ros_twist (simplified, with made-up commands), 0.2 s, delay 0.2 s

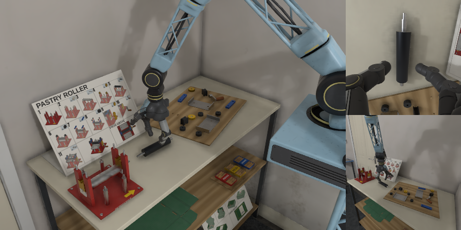R 661 163 924, 3 -1 -100, 98 -21 3, 48, tips 0 -37 176, 30 124 157, 0 35 178, -30 125 157. Camera -66 1014 1707, 51 -68 -52, -80 -60 -1

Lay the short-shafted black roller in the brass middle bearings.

twist: {linear: {x: 0.002, y: 0.001, z: -0.077}, angular: {x: -0.01, y: 0.00, z: 0.01}}
gripper: {position: 0.049}
thumb: {thumb_x: 0.000, thumb_y: 0.000, thumb_z: 0.000}
index: {index_x: 0.000, index_y: 0.000, index_z: 0.000}
middle: {middle_x: 0.000, middle_y: 0.000, middle_z: 0.000}
ring: {ring_x: 0.000, ring_y: 0.000, ring_z: 0.000}
